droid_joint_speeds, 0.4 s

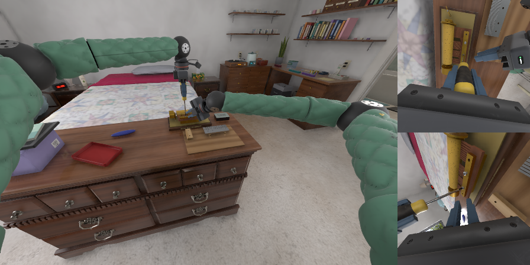R joints 90 45 -90 116 56 -44 -47, 804 -21 113, 60 56 -58, -42 -40 -82, 14. L joints 109 22 -98 81 108 -91 -29, 856 1 213, 0 -1 -100, -100 -5 0, 29. Torso joints 449. Base. Head -6 35. Camera 143 -9 461, 81 -8 -58, -10 -100 0

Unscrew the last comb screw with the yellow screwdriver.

[0.00, 0.00, 0.00, 0.00, 0.00, 0.00, 0.00, 0.87, 0.12, -0.03, -0.19, 0.00, 0.14, 0.12, 1.99, 1.00, -0.002, 0.000, 0.000, 0.000, 0.00, 0.00]
